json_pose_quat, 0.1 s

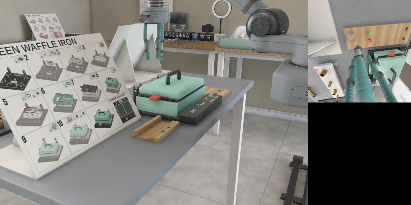R 664 -121 142, -1 1 -100, -79 -61 1, 50. Base. Camera 43 1014 355, 46 -83 -31, -88 -48 0
{"arm": {"position": [0.664, -0.121, 0.142], "rotation": [0.000, 0.899, -0.439, -0.007], "gripper": 0.050}, "base": [0.000, 0.000, 0.000]}

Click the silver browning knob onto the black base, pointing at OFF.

{"arm": {"position": [0.679, -0.143, 0.141], "rotation": [0.000, 0.822, -0.570, -0.002]}}
